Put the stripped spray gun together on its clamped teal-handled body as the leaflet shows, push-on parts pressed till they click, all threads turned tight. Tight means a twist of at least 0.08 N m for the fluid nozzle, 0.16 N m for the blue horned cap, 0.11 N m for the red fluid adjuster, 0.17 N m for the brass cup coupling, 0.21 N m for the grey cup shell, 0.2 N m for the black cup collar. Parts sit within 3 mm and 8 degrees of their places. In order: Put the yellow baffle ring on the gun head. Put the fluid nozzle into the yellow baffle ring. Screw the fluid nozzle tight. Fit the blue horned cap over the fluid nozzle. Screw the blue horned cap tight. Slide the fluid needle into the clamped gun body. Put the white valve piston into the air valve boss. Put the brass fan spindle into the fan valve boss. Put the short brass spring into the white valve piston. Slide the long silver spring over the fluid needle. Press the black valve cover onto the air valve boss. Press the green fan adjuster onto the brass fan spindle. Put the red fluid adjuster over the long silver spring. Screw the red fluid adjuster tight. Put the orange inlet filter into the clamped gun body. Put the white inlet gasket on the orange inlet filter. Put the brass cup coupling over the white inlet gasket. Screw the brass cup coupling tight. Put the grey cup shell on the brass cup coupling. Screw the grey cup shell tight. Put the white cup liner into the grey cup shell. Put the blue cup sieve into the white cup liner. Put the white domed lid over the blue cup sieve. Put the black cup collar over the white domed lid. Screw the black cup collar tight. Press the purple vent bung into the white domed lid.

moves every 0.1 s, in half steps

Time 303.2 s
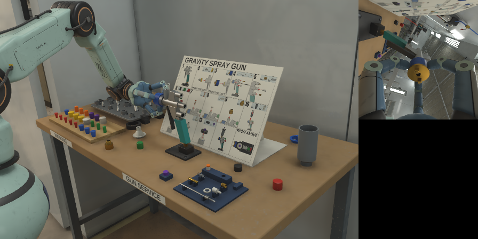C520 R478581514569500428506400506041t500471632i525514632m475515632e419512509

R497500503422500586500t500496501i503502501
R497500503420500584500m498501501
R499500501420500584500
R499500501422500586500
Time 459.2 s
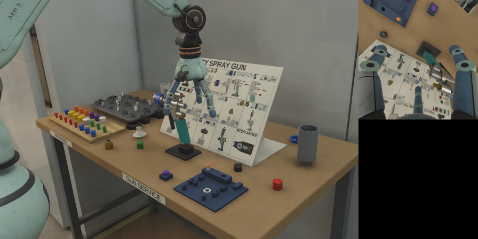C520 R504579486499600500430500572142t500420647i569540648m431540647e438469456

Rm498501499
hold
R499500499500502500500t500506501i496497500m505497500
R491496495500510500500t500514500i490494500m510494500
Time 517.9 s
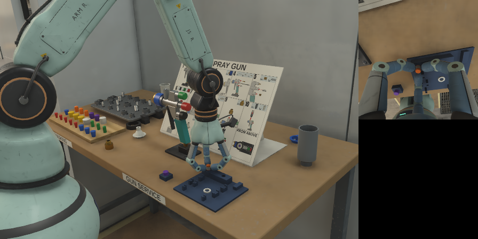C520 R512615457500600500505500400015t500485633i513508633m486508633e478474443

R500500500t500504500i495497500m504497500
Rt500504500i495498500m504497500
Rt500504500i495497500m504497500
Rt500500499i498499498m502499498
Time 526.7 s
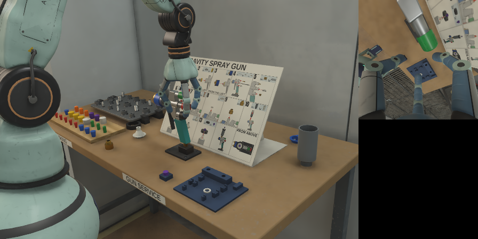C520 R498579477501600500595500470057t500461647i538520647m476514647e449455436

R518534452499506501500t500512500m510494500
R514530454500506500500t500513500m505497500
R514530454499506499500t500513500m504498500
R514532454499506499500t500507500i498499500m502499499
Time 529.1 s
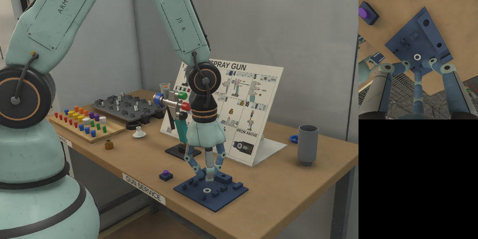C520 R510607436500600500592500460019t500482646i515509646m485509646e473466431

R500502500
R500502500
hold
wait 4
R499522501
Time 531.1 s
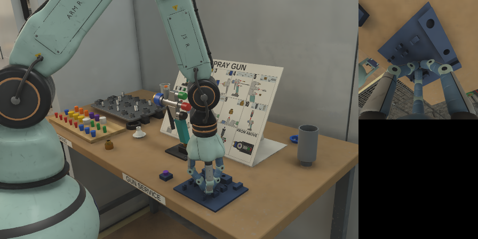C520 R510616437500600500592500460007t500493646i511507647m488507647e480472433

Rt500502498i495496497m506496497
Rt500503498i493495496m507495496
R500502500i493496496m507495496
R500494500
R497484503
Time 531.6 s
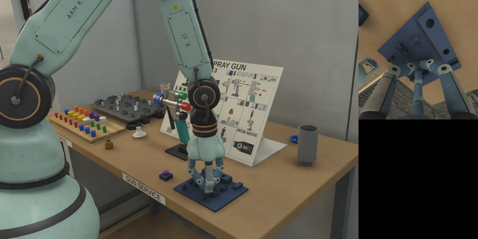C520 R510616437500600500592500460005t500493646i510505646m489506646e480472433

R494466516
R489452533500496500500
R482436556500476500500
R475428571500454500500
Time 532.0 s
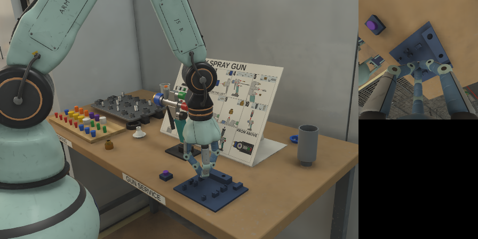C520 R508606444500600500595500468004t500493646i510505646m489506646e471465434

R468422578500434500500
R462420579500420500500
R461418578501412501500
R459418576501408501500
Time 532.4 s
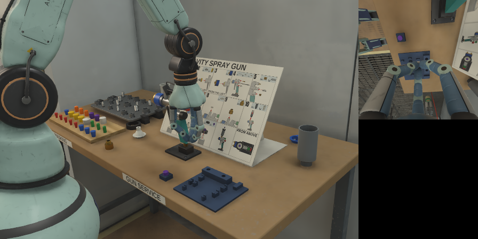C520 R500588461501600500597499524004t500493646i510505646m490506646e454456434

R457420576501404501500
R457422579501402501500
R461426583499402501500
R467432588499402501500
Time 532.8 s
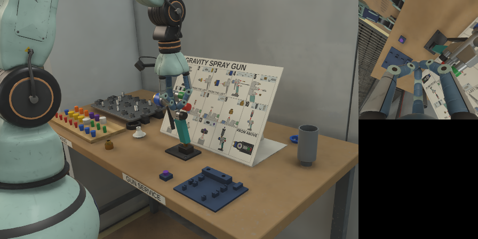C520 R490571478501600500556500583004t500493646i510505646m490506646e443452432

R472438595501404501500
R478448598501410501500
R486462592500430503500
R491474583501452501500
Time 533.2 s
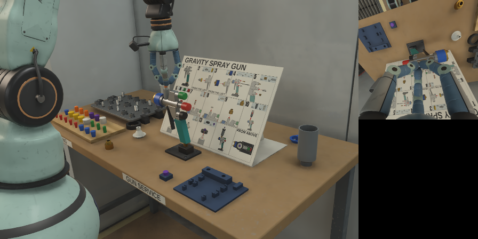C520 R485560498501600500495500600004t500493646i510505646m490506646e442453437

R495492560501476501500
R496508534
R500514516
R502512504
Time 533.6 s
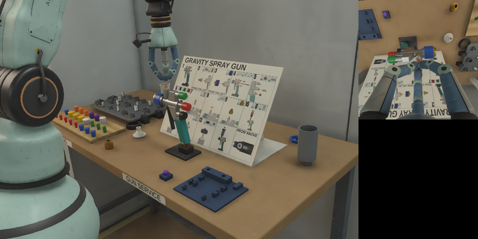C520 R484560507500600500484500599004t500493646i510505646m490506646e444455442

R500508500
R500506500
hold
hold
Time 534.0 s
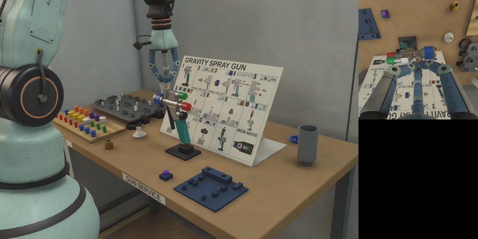C520 R485561507500600500484500599004t500493646i510505646m490506646e445456443

hold
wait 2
R499508499496500499500
R499516499493500499500
R497518500494500500500
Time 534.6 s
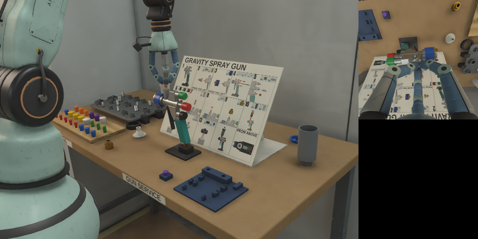C520 R484563507500600498485502599004t500493646i510505646m490506646e445457444

R499516501
R500510500
hold
hold
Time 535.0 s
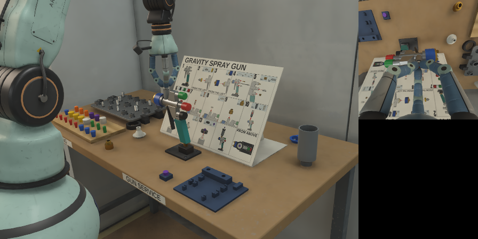C520 R484565507500600497485503599004t500493646i510505646m490506646e446457446

Ri494497497m506497497
R500500500500502500500t500500498i497499498m503499498
Rt500493500i503502500m497502500
Rt500488501i507504501m494504501
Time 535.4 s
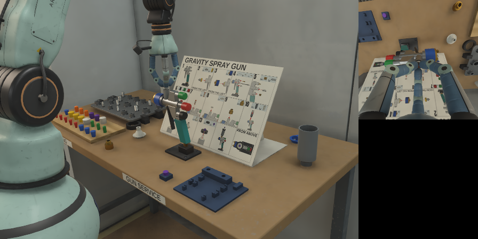C520 R484565507500600497485503599008t500489645i511506645m489506645e446457446

Rt500489501i507505501m493504501
Rm495503501
hold
R500498500
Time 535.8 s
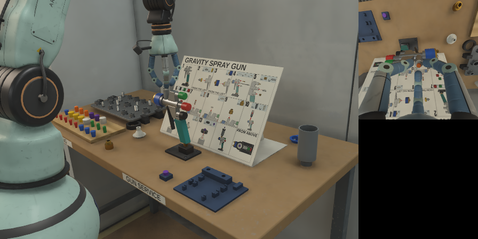C520 R484565507500600497485503599023t500480646i517510646m483510646e446457446

R500494500
R500494500
hold
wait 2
Rt500492503i507504503m493504503
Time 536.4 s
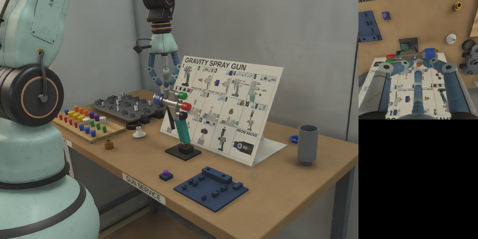C520 R484564507500600497485503599024t500480646i517510646m483510646e446457445

Rt500473507i523513506m477513506
Rt500455504i541523503m459524503
Rt500453498i545526497m455526497
Rt500464494i533519494m467519494
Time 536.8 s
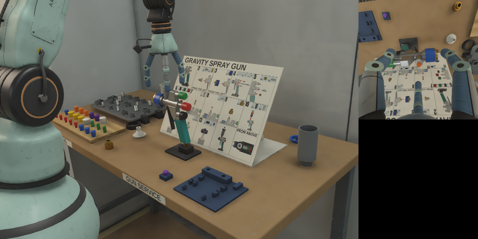C520 R484564507500600497485503599122t500431650i560535650m440534650e446457445

hold
hold
hold
hold
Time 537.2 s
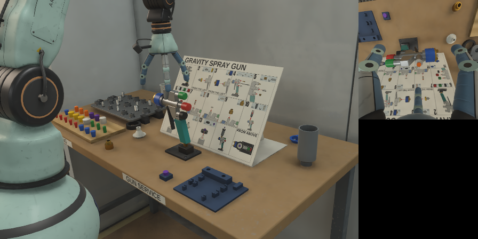C520 R484564507500600497485503599142t500418647i570541646m430541647e446457445

hold
R494500500t500504500i495497500m504498500
R487500499t500512500i489494500m511494500
R480504501500496500500t500512500i489494500
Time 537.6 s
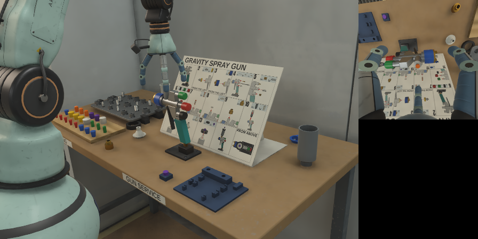C520 R482564507500600497485503599130t500426647i563536647m437536647e445457445

R473508503500492500500t500510500i490494500m510494500
R468512503500484500500t500506500i490494500m510494500
R465516504501474501500t500505500i490494500m510494500
R462520504501466501500t500505500i490494500m510494500
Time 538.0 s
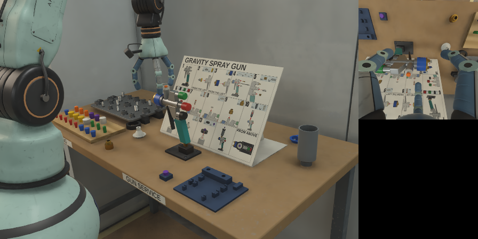C520 R475567508500600497470503595105t500436647i551529647m449529647e443456445

R459524504501462501500t500507500i490494500m510494500
R455530506501458501500t500508500i490494500m510494500
R452536506500454503500t500509499i490494497m510494498
R454538507500452503500t500509500i490494493m510494494
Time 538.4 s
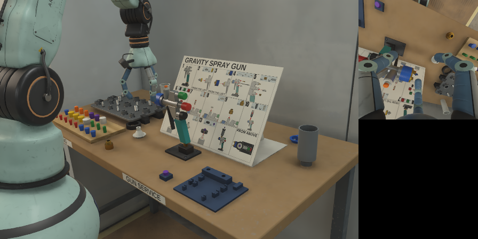C520 R465574509500600497440502580080t500446647i538522645m461522646e442457447

R454540507501452501500t500509500i490494490m510494490
R454544507501452501500t500508500i489494489m511494488
R455542508501452501500t500511494i491495493m509495492
R455544508501450501500t500512490i497498496m503498496
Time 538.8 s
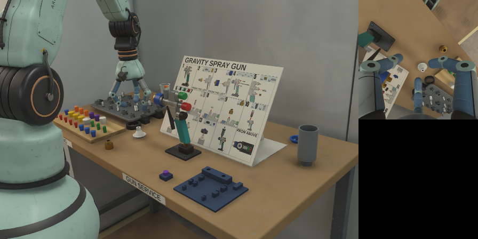C520 R455584511500600498415501553052t500458644i526515634m474515634e440459452

R455544508501450501500t500512488i498499498m502499498
R454542507501450501500t500511492i498499499m502499499
R454538507501450501500t500505501i495497498m505497498
R451538507501450501500t500495505i499500500m501499500
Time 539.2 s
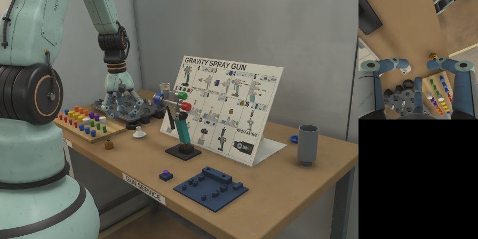C520 R445593512500600499401500517040t500469637i523513632m477513632e438462458

R451536507501452501500t500498500
R454534504501452501500t500503495m499501501
R458532503503454500500
R462530501503460500500t500500498i500499500m501500500
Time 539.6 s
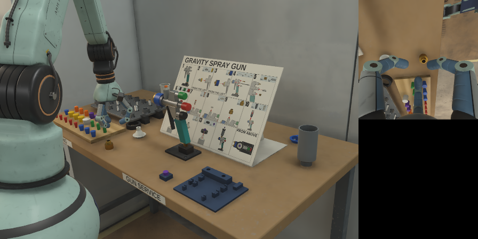C520 R435600513500600500402500481041t500470633i524514632m476514633e435465464

R467526501500468500500t500503498i497498499m504498499
R475526502500476500500t500502499i501500500m499500500
R480526501501482501500m499501500
R487524499501490501500
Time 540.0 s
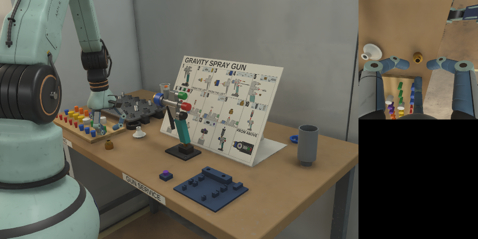C520 R429606513500600500407500464039t500472632i524514632m476514632e433468469

R492520501500496500500
R496516499
R499512501
R500508500
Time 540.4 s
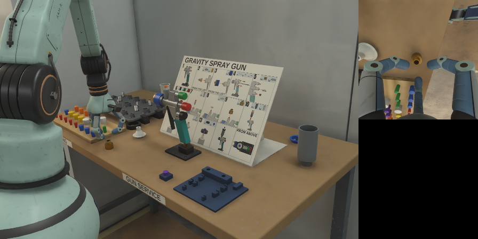C520 R429609513500600500407500464040t500472632i524514632m476514633e432470471

R500506500
hold
R500502500
R500502500
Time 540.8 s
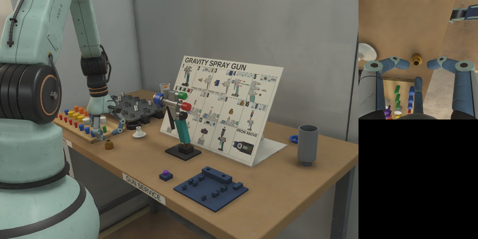C520 R429610513500600500407500464040t500472632i524514632m476514633e432471472

hold
hold
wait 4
R504522501
R509540502
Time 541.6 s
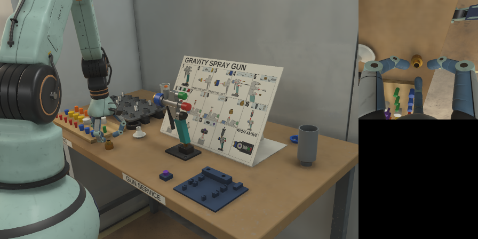C520 R429613513500600500407500464040t500472632i524514632m476514633e433472473

R507542504
R503534500t500506500i495497500m505497500
R501520499t500501500i499500500m501499500
Rt500503499i496498498m504497498
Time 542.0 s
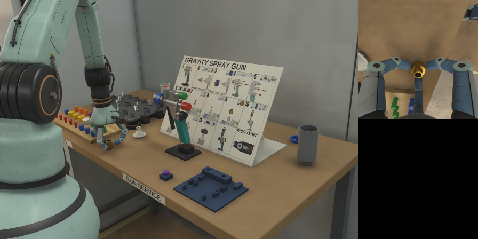C520 R430619514500600500407500464035t500475632i522513632m478513633e434477478

Rt500503500i496498500m504497500
hold
Rt500503501m503498501
Rt500503500i496498500m504498500
Rt500503500i496498500m501500500
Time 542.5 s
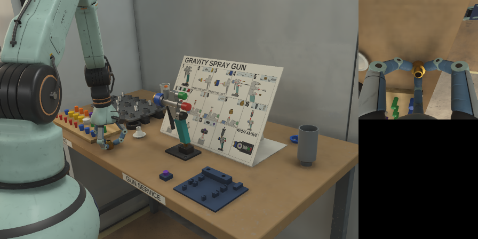C520 R430619514500600500407500464025t500479633i518510633m483510633e434477478

Rt500504500i501500500
Rt500501499i497498498m504498498
Rt500503497i493496495m508495495
Rt500503497i492495495m509495495
R500498500t500504497
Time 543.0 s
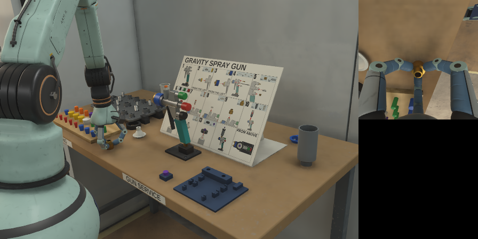C520 R430619514500600500407500464023t500480632i517509632m484509632e434477478

R500482500i493497496
R507462498t500505497
R532442497i492497496
R559424494500498500500i492496496m509496495
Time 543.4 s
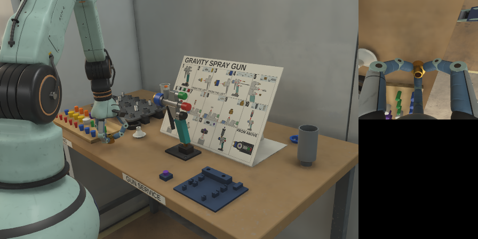C520 R433611513500600500407500464022t500480631i517510632m484509632e435472473

R570412493500490500500t500506497i491495495m510495494
R575404494500482500500i490495494
R569400494499476501500
R563396495499474501500
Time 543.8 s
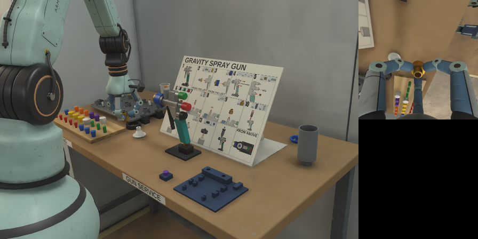C520 R448591512500600500412500453022t500480632i516510632m484509632e439461457

R563394495499472499500
R568400493499472499500
R576408492500474500500
R584418489500476500500
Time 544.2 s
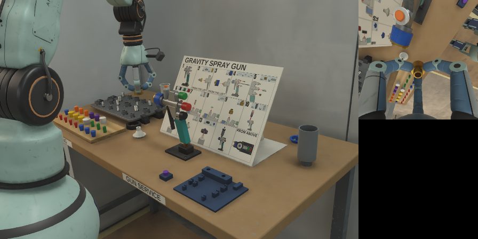C520 R464569511499600501423500436022t500480632i516510632m484509632e440455444

R593438486499484499500
R590460483
R569482489499498499500
R541498493
